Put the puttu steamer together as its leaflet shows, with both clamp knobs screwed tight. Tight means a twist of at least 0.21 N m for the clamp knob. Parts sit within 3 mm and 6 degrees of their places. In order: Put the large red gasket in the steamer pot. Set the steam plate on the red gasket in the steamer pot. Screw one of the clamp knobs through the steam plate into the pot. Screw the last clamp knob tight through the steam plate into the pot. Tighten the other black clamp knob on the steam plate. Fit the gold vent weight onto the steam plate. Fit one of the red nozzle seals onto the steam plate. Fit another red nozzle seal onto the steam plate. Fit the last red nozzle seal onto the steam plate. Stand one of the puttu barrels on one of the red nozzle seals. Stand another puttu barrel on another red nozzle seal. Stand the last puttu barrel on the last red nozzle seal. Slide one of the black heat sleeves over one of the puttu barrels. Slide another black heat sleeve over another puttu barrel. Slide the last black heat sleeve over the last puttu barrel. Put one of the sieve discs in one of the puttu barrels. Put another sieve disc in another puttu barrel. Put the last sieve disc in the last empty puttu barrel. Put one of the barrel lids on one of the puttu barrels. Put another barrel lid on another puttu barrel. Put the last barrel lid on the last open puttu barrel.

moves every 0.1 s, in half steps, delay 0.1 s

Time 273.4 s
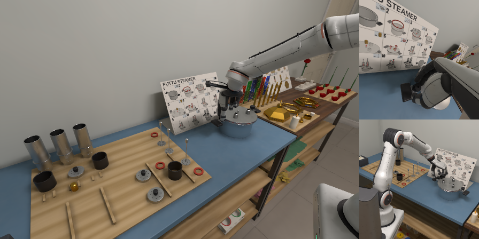C530 R555614451500600500517500599036t521538677i534595678m509595678r486557594l470555585e614502346

hold
hold
R504498498500472500500
R506498498500446500500
R508498498500444500500
R504498498500454502500
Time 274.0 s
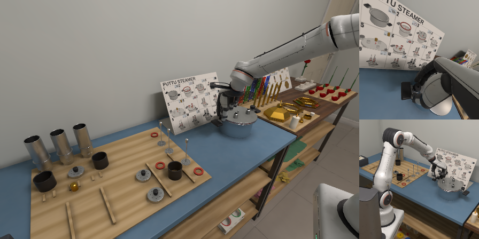C530 R556614451501600499497501600036t521538677i534595678m509595677r486557594l470555585e617501345

R502498498500458502500
R502498500500462502500
R502498500500466502500
R502498500500468502500
R500498500500470502500m500501501
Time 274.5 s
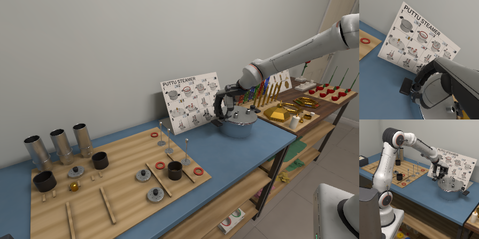C530 R556614451501600499459501591036t521538677i534595678m509595677r486557594l470555585e621500345

R502498500500470502500
R500498500500468502500
R500496500500466502500
R500498500498464502500
R502498500498458502500
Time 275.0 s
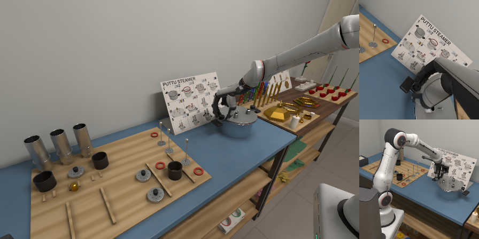C530 R556614451501600500433501575036t521538677i534595678m509596678r486557594l470555585e623501348

R500498500500454502500t500502500i500498500m500498500
R500496500500468504500t500506500i500494500m500494500
hold
R500498498498498502500t500506500i500494500m500494500
Rt500505500i500494500m500494500
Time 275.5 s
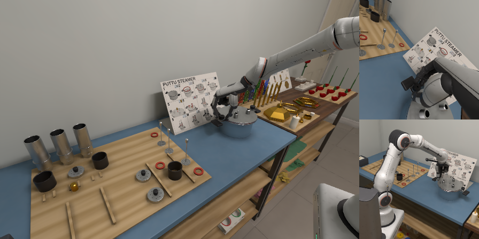C530 R556614451500600500414500551027t521543677i534590678m509591678r486557594l470555585e623503353

Rt500505500i500494500m500494500
Rt500500499i499499499m500497499
Rt501511497i498494498m500495497r500500499l500500499
Rt502525491i497487495m499489494r500500496l500500496
Rt504537486i497481493m499483492l501500496
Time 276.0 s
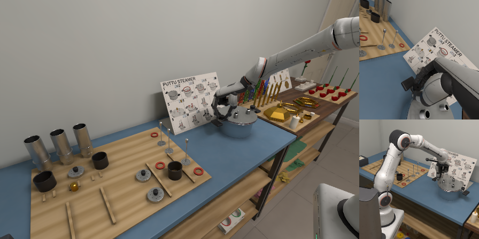C530 R556614451500600500414500551020t521545677i534587678m509587678r486557594l470555585e623503353

Rt504537485i497481493m499483492r500500496l501501496
R502496498500514500500r500500496l501501496
R502498498500532500500t505535486r500500496
R502498498500540500500r500501496l501501497
R502498498500540498500t505528490i498486495m499486494r500501496l500501497
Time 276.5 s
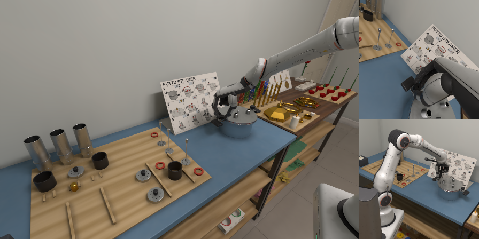C530 R556614451500600499421500561017t520548676i534586678m509586678r486557587l470556578e623502351

R502498498502536498500t505529490i497485495m499485494r500501496l500501497
R502498496502534498500t506533487i497483494m499483492r500501496l500501497
R502498498502530498500l500501497
R504498498500528500500t507535486i497482493m498481491r499502498l500501498
R504498498500526500500l500501499
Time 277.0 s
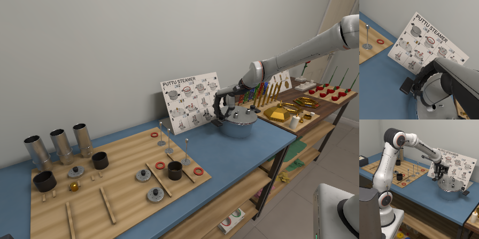C530 R556614451500600500445500583017t519548676i534585678m510587678r486558581l469558573e622500346

R504498498500528498500t508535486i496483494r499502499
R502498498500530498500t509535486r500502499
R502498498500532500500
R502498498500538500500
R504498498500544498500
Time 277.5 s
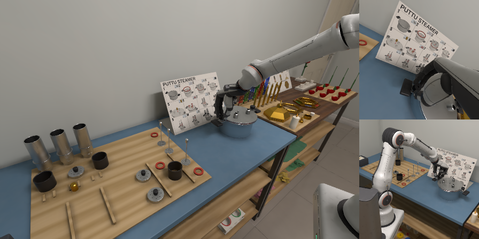C530 R555614450499600500469500595015t517549675i535584678m508586677r486561580l469559572e621500344

R504498498500550498500
R504498500500552498500t514533487
R502496500500538498500
Rt518534487m499480491
R504496500500506500500
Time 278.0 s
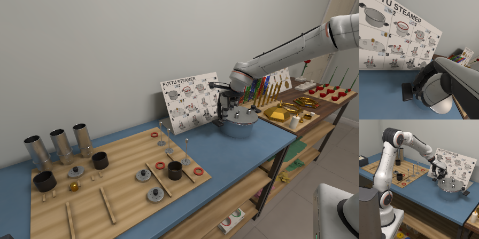C530 R555614451500600500509500600013t513550675i534581677m508588678r486561580l469559572e616501345

Rt520534487
hold
Rt517530489i497488495m500481492
Rt508514496i498495498m500491497
Rt499500500i499500500m500499500
Rt499499500i500501500m500501500
R502498498t500498500i500502500m500501500
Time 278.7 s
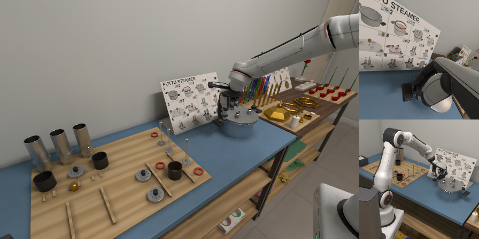C530 R556614451500600500511500599015t513549675i534582677m508589678r486561580l469559572e615502346

Rt501499500i500502500m500502500
Rt501497500i500504500m500503500
Rt505490500i500511500m500509499r500500504l501497504
Rt507491501i500513500m501507499r500498505l501496505
Rt506494501i499510501r500497510l500499506
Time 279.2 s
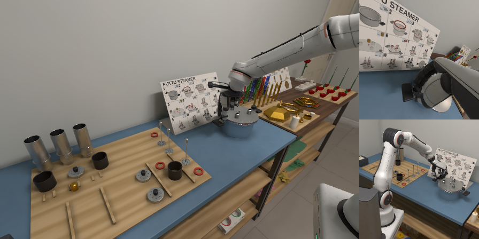C530 R556614451500600500512500599031t515541676i535591677m508596678r486560582l469557574e615502346

Rt504498501i499502501m501499500l500499504
Rm500497500r499500505
Rm500497500r500500503l501500502
Rr500500503l501500502
Rl501500502
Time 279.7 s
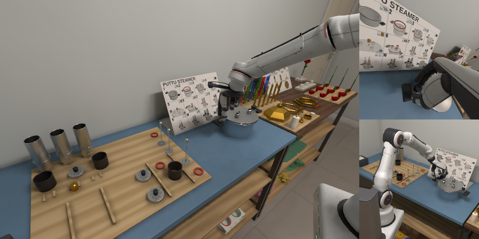C530 R556614451500600500512500599037t520537677i534595678m509595678r486558591l469556580e615502346

R502498498500498500500r500499502l500500502
R504498498498480500500l500500503
R510498498498456500500
R514498500500446500500t501501500
R510498500500454502500
